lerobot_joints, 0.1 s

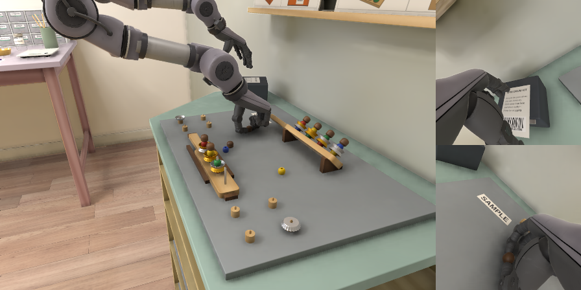R joints 9 6 65 11 -37 -8, 507 -319 12, 0 0 -100, 100 4 0, 6, tips 15 30 108, 22 57 109, 5 44 73, -11 40 64, -27 37 58. L joints 31 -18 51 155 48 -165, 622 -25 130, 0 0 -100, -100 0 0, 96, tips 15 12 123, 26 -105 124, 5 -106 125, -16 -106 122, -40 -102 103. Torso joints 649. Base. Camera 97 -961 351, 39 81 -45, 90 -44 -2
{"right_j1.pos": 8.8, "right_j2.pos": 6.0, "right_j3.pos": 64.5, "right_j4.pos": 11.1, "right_j5.pos": -36.9, "right_j6.pos": -8.1, "right_grip.pos": 6, "right_thumb_x.pos": 15.4, "right_thumb_y.pos": 29.8, "right_thumb_z.pos": 107.7, "right_index_x.pos": 21.8, "right_index_y.pos": 57.2, "right_index_z.pos": 109.0, "right_middle_x.pos": 5.0, "right_middle_y.pos": 43.6, "right_middle_z.pos": 72.6, "right_ring_x.pos": -11.4, "right_ring_y.pos": 40.4, "right_ring_z.pos": 64.3, "right_little_x.pos": -27.0, "right_little_y.pos": 37.4, "right_little_z.pos": 58.4, "left_j1.pos": 31.0, "left_j2.pos": -17.9, "left_j3.pos": 51.3, "left_j4.pos": 155.5, "left_j5.pos": 47.7, "left_j6.pos": -164.9, "left_grip.pos": 100, "left_thumb_x.pos": 15.0, "left_thumb_y.pos": 12.0, "left_thumb_z.pos": 123.1, "left_index_x.pos": 25.9, "left_index_y.pos": -105.4, "left_index_z.pos": 124.4, "left_middle_x.pos": 5.0, "left_middle_y.pos": -106.2, "left_middle_z.pos": 125.3, "left_ring_x.pos": -16.1, "left_ring_y.pos": -106.3, "left_ring_z.pos": 121.7, "left_little_x.pos": -39.7, "left_little_y.pos": -102.0, "left_little_z.pos": 103.2, "t1.pos": 649.4, "forward.pos": 0.0, "left.pos": 0.0, "turn_left.pos": 0.0}

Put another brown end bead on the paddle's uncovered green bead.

{"right_j1.pos": 8.5, "right_j2.pos": 6.0, "right_j3.pos": 65.4, "right_j4.pos": 10.9, "right_j5.pos": -37.5, "right_j6.pos": -7.9, "right_grip.pos": 0, "right_thumb_x.pos": 16.6, "right_thumb_y.pos": 34.3, "right_thumb_z.pos": 107.1, "right_index_x.pos": 21.8, "right_index_y.pos": 52.6, "right_index_z.pos": 107.7, "right_middle_x.pos": 5.0, "right_middle_y.pos": 43.6, "right_middle_z.pos": 69.6, "right_ring_x.pos": -11.4, "right_ring_y.pos": 40.4, "right_ring_z.pos": 61.3, "right_little_x.pos": -27.0, "right_little_y.pos": 37.4, "right_little_z.pos": 56.4, "left_j1.pos": 30.9, "left_j2.pos": -18.0, "left_j3.pos": 51.3, "left_j4.pos": 155.5, "left_j5.pos": 47.7, "left_j6.pos": -164.9, "left_grip.pos": 100, "left_thumb_x.pos": 15.0, "left_thumb_y.pos": 12.0, "left_thumb_z.pos": 123.1, "left_index_x.pos": 25.9, "left_index_y.pos": -105.4, "left_index_z.pos": 124.4, "left_middle_x.pos": 5.0, "left_middle_y.pos": -106.2, "left_middle_z.pos": 125.3, "left_ring_x.pos": -16.1, "left_ring_y.pos": -106.3, "left_ring_z.pos": 121.7, "left_little_x.pos": -39.7, "left_little_y.pos": -102.0, "left_little_z.pos": 103.2, "t1.pos": 649.4, "forward.pos": 0.1, "left.pos": 0.1, "turn_left.pos": 0.0}
